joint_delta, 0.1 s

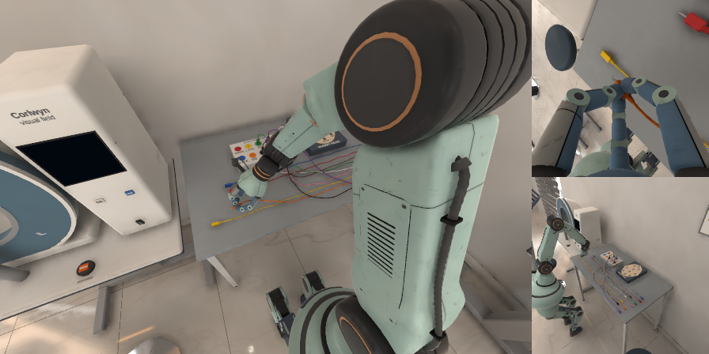R joints -2 13 124 55 45 48, 369 157 84, 1 59 -81, 0 -81 -59, 2, tips 0 -4 144, 11 2 146, -11 4 147. Torso joints 208. Base. Head -22 52. Camera 45 182 629, 57 -23 -79, -37 -93 0

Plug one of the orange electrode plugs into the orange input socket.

R472490440351482663501t500509495i478492487m521490486 B500500500
